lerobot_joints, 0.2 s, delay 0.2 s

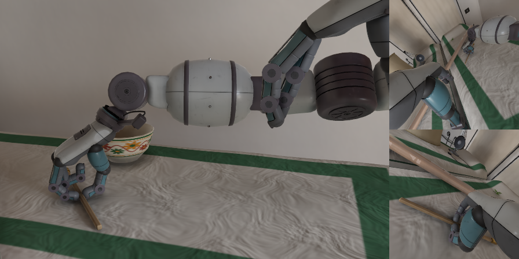R joints 128 -2 -57 18 68 -55 -23, 1156 18 -2, 3 -2 -100, 81 58 1, 0, tips 24 44 132, 28 70 134, 9 54 80. L joints 140 65 -61 133 78 -97 64, 660 232 267, 0 0 -100, -100 0 0, 119, tips 22 14 152, 30 -130 154, 6 -130 154. Torso joints 59. Camera 688 723 375, 28 -92 -27, -96 -29 0
{"right_j1.pos": 128.0, "right_j2.pos": -2.1, "right_j3.pos": -57.0, "right_j4.pos": 18.0, "right_j5.pos": 67.8, "right_j6.pos": -54.9, "right_j7.pos": -23.1, "right_grip.pos": 0, "right_thumb_x.pos": 24.4, "right_thumb_y.pos": 44.2, "right_thumb_z.pos": 132.4, "right_index_x.pos": 27.8, "right_index_y.pos": 70.0, "right_index_z.pos": 134.3, "right_middle_x.pos": 8.9, "right_middle_y.pos": 54.0, "right_middle_z.pos": 79.7, "left_j1.pos": 139.6, "left_j2.pos": 64.9, "left_j3.pos": -61.3, "left_j4.pos": 133.0, "left_j5.pos": 77.6, "left_j6.pos": -97.1, "left_j7.pos": 63.8, "left_grip.pos": 100, "left_thumb_x.pos": 21.5, "left_thumb_y.pos": 13.6, "left_thumb_z.pos": 151.9, "left_index_x.pos": 29.9, "left_index_y.pos": -129.6, "left_index_z.pos": 153.6, "left_middle_x.pos": 5.8, "left_middle_y.pos": -130.1, "left_middle_z.pos": 154.5, "t1.pos": 59.2}

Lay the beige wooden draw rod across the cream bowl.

{"right_j1.pos": 128.3, "right_j2.pos": -1.4, "right_j3.pos": -57.0, "right_j4.pos": 19.7, "right_j5.pos": 67.2, "right_j6.pos": -56.0, "right_j7.pos": -21.9, "right_grip.pos": 0, "right_thumb_x.pos": 25.0, "right_thumb_y.pos": 47.8, "right_thumb_z.pos": 130.9, "right_index_x.pos": 28.1, "right_index_y.pos": 65.7, "right_index_z.pos": 132.9, "right_middle_x.pos": 8.9, "right_middle_y.pos": 56.0, "right_middle_z.pos": 78.3, "left_j1.pos": 139.6, "left_j2.pos": 65.0, "left_j3.pos": -61.3, "left_j4.pos": 133.1, "left_j5.pos": 77.6, "left_j6.pos": -97.1, "left_j7.pos": 63.8, "left_grip.pos": 100, "left_thumb_x.pos": 21.5, "left_thumb_y.pos": 13.6, "left_thumb_z.pos": 151.9, "left_index_x.pos": 29.9, "left_index_y.pos": -129.6, "left_index_z.pos": 153.6, "left_middle_x.pos": 5.8, "left_middle_y.pos": -130.1, "left_middle_z.pos": 154.5, "t1.pos": 59.2}
